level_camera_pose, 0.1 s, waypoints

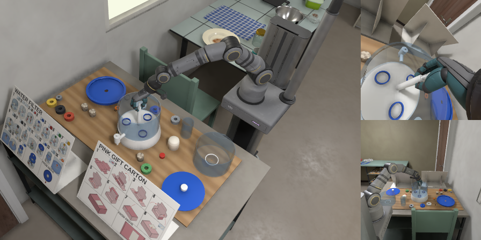R -67 1126 1037, 1 100 0, -96 1 -27, 7, tips 6 29 103, 21 48 104, 5 50 105. Base. Camera 1317, 9 75 66, 99 -11 0
R483782509501600500404501473007t500500500i500500500m500500500 B500500500

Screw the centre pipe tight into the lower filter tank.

R483781509501600500404501473000t502502500i499499500m500499500 B501500500
